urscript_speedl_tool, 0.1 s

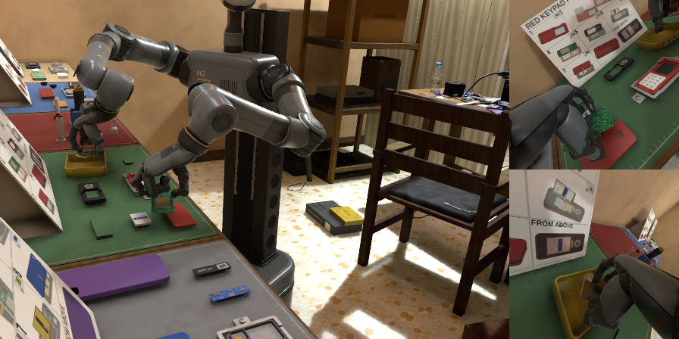R -417 405 1158, -1 100 0, -82 -1 58, 16, tips 17 24 108, 26 68 109, 6 44 67, -13 41 60. L -174 405 901, -2 99 11, 96 -1 27, 21, tips 17 -20 107, 26 -71 109, 6 -44 66, -13 -42 59. Base. Camera 450, 2 34 94, 100 -6 0

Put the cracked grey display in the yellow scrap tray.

speedl(in_tool([0.001, 0.010, 0.034, -0.01, -0.04, 0.09]), a=5) # right
rq_move(220) # right
set_thumb([0.000, 0.000, 0.000]) # right
set_index([0.000, 0.000, 0.000]) # right
set_middle([0.000, 0.000, 0.000]) # right
set_ring([0.000, 0.000, 0.000]) # right
speedl(in_tool([0.000, 0.000, 0.000, -0.02, 0.00, 0.01]), a=5) # left
rq_move(238) # left
set_thumb([0.000, 0.000, 0.000]) # left
set_index([0.000, 0.000, 0.000]) # left
set_middle([0.000, 0.000, 0.000]) # left
set_ring([0.000, 0.000, 0.000]) # left
set_base([0.000, 0.000, 0.00])
